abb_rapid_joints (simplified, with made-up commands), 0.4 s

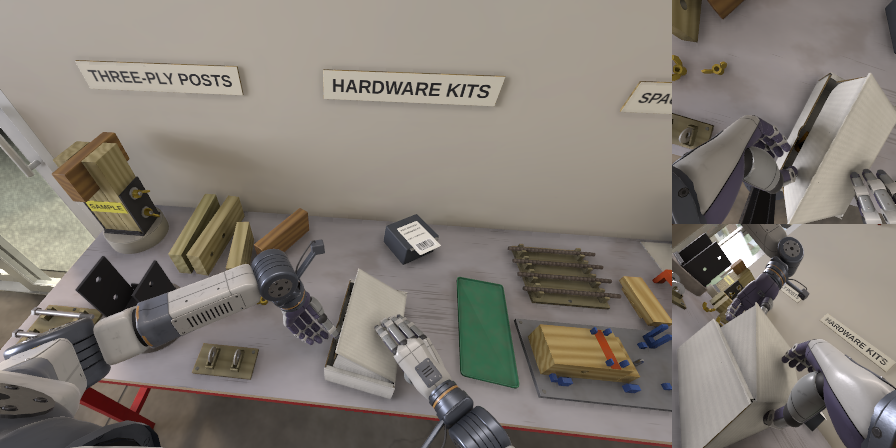R joints -2 31 -46 101 8 6 0, 430 -9 92, 58 44 -69, 36 62 70, 78, tips 14 0 124, 21 93 126, 4 93 125, -12 93 122, -28 94 107. L joints 20 43 -46 110 52 -77 112, 415 127 102, -19 -75 -63, -38 -54 75, 24, tips 16 -27 124, 20 -66 125, 4 -66 125, -13 -66 121, -27 -68 109. Torso joints 846. Base. Head 17 46. Camera 126 24 759, 67 21 -72, 30 -96 0
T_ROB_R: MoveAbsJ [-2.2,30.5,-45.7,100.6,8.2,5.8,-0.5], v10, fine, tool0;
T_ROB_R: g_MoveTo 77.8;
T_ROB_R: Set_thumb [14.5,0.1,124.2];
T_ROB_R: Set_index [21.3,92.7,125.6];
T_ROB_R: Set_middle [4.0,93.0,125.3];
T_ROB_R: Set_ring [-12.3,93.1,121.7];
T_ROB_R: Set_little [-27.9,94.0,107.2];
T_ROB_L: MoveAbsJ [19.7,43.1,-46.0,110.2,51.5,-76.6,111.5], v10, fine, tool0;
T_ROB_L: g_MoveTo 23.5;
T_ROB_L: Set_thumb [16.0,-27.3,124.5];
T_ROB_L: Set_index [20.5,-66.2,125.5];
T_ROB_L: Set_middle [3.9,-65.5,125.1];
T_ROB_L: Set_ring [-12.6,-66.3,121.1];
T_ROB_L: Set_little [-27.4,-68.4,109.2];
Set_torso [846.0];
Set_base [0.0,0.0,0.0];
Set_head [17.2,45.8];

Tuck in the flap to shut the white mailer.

T_ROB_R: MoveAbsJ [1.6,31.6,-49.2,103.3,7.8,-4.6,-0.6], v40, fine, tool0;
T_ROB_R: g_MoveTo 60.1;
T_ROB_R: Set_thumb [15.0,8.8,124.4];
T_ROB_R: Set_index [21.3,89.7,125.6];
T_ROB_R: Set_middle [4.0,91.0,125.3];
T_ROB_R: Set_ring [-12.2,87.5,121.7];
T_ROB_R: Set_little [-27.9,91.0,109.2];
T_ROB_L: MoveAbsJ [20.9,40.8,-49.9,108.4,43.5,-79.6,113.0], v80, fine, tool0;
T_ROB_L: g_MoveTo 27.1;
T_ROB_L: Set_thumb [18.0,-23.3,124.5];
T_ROB_L: Set_middle [3.9,-65.3,125.3];
T_ROB_L: Set_little [-27.3,-68.5,109.1];
Set_base [0.0,-0.1,0.0];
